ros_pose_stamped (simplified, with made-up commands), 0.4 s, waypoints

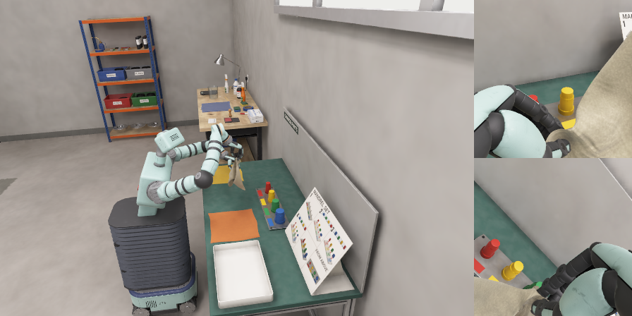R 562 -129 335, 0 0 -100, 100 0 0, 0, tips 15 30 104, 19 42 105, 4 42 105. L 552 -6 180, 0 -70 -71, -100 0 0, 0, tips 14 -34 102, 18 -44 105, 4 -45 103. Base. Camera 411 -1700 1131, 8 89 -45, 99 -12 -4
right_pose: {position: {x: 0.5616, y: -0.1291, z: 0.3353}, orientation: {x: 0.708, y: 0.707, z: -0.002, w: 0.001}}
right_gripper: {position: 0.0000}
right_thumb: {thumb_x: 0.0151, thumb_y: 0.0296, thumb_z: 0.1038}
right_index: {index_x: 0.0191, index_y: 0.0418, index_z: 0.1053}
right_middle: {middle_x: 0.0044, middle_y: 0.0424, middle_z: 0.1050}
left_pose: {position: {x: 0.5519, y: -0.0062, z: 0.1798}, orientation: {x: 0.655, y: -0.653, z: 0.270, w: 0.268}}
left_gripper: {position: 0.0000}
left_thumb: {thumb_x: 0.0135, thumb_y: -0.0339, thumb_z: 0.1024}
left_index: {index_x: 0.0176, index_y: -0.0442, index_z: 0.1046}
left_middle: {middle_x: 0.0040, middle_y: -0.0454, middle_z: 0.1034}
base: {forward: 0.0000, left: 0.0000, turn_left: 0.000}

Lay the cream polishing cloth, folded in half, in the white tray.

right_pose: {position: {x: 0.5608, y: -0.1286, z: 0.3372}, orientation: {x: 0.707, y: 0.707, z: 0.001, w: -0.002}}
right_thumb: {thumb_x: 0.0144, thumb_y: 0.0438, thumb_z: 0.0988}
right_index: {index_x: 0.0165, index_y: 0.0307, index_z: 0.1004}
right_middle: {middle_x: 0.0043, middle_y: 0.0369, middle_z: 0.1019}
left_pose: {position: {x: 0.5510, y: -0.0163, z: 0.1701}, orientation: {x: 0.645, y: -0.643, z: 0.293, w: 0.293}}
left_thumb: {thumb_x: 0.0143, thumb_y: -0.0436, thumb_z: 0.0978}
left_index: {index_x: 0.0168, index_y: -0.0347, index_z: 0.1006}
left_middle: {middle_x: 0.0040, middle_y: -0.0437, middle_z: 0.1026}
base: {forward: -0.0007, left: -0.0001, turn_left: 0.000}
